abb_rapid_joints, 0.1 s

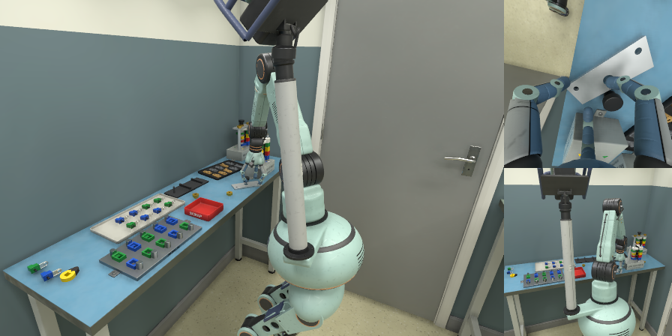R joints 43 18 124 14 28 -40, 278 -278 33, 5 -4 -100, 97 -24 5, 61, tips 0 -39 146, 34 19 146, -33 19 146. Torso joints 244. Base. Camera -291 897 597, 41 -84 -36, -89 -45 3
MoveAbsJ [43.0,18.1,124.2,13.8,28.2,-40.3], vmax, fine, tool0;
g_MoveTo 61.3;
Set_thumb [0.0,-38.8,146.4];
Set_index [33.5,19.4,146.2];
Set_middle [-33.1,19.3,146.2];
Set_torso [243.9];
Set_base [0.0,0.0,0.0];

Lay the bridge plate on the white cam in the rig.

MoveAbsJ [42.9,19.6,121.0,11.8,32.9,-37.0], vmax, fine, tool0;
g_MoveTo 62.5;
Set_thumb [0.0,-39.2,146.4];
Set_index [34.1,19.8,146.3];
Set_middle [-33.7,20.0,146.2];
Set_base [0.0,-0.2,0.0];
